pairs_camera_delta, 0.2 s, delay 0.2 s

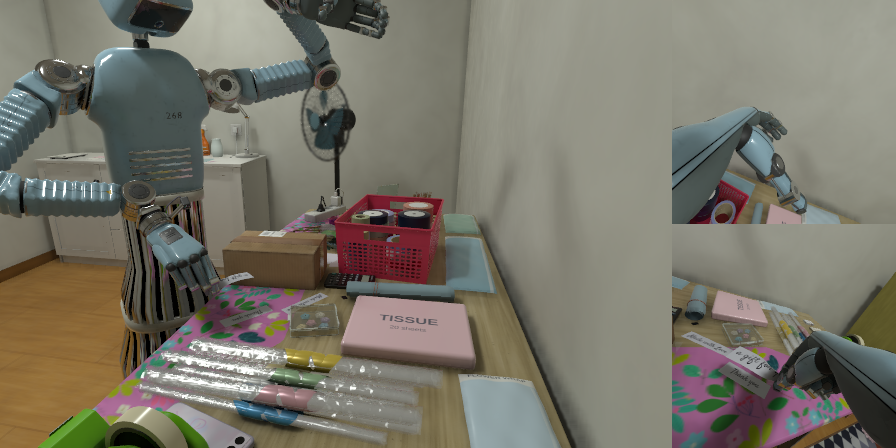R -267 136 858, 20 86 47, 70 21 -69, 0, tips 19 80 126, 18 95 127, 7 71 70, -10 65 58, -22 62 51. L 37 -446 875, 9 72 -68, -99 1 -12, 108, tips 16 -23 126, 25 -155 127, 7 -155 127, -11 -156 122, -28 -156 103. Camera 454, -1 -96 -29

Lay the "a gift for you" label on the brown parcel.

R: position x=+34 y=-49 z=+52 rotation rx=+9.2 ry=-2.5 rz=-9.3 thumb thumb_x=-1 thumb_y=+8 thumb_z=-3 index index_x=+1 index_y=-9 index_z=-3 middle middle_x=+0 middle_y=-2 middle_z=-2 ring ring_x=+0 ring_y=+0 ring_z=+0 little little_x=+1 little_y=+0 little_z=+0 | L: position x=+0 y=+0 z=+0
